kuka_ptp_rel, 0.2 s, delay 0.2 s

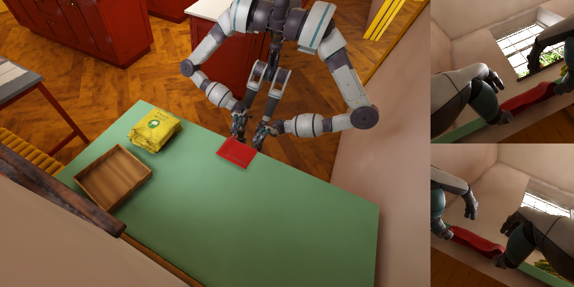R joints 45 39 -91 114 -90 -77 112, 504 10 14, 92 24 -31, 30 6 95, 64, tips 21 16 153, 30 100 155, 6 100 155. L joints 61 55 -109 116 -88 -87 127, 510 149 13, 92 -23 -31, -30 6 -95, 64, tips 22 -16 153, 30 -100 155, 5 -101 155. Torso joints 488. Base. Camera 1228 254 974, -51 -26 -82, -49 87 2

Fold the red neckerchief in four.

R: PTP_REL {A1 0.04, A2 -0.45, A3 0.11, A4 -1.62, A5 -0.92, A6 -0.30, A7 1.16}
L: PTP_REL {A1 -0.31, A2 -0.83, A3 0.23, A4 -1.73, A5 -0.81, A6 -0.57, A7 0.75}
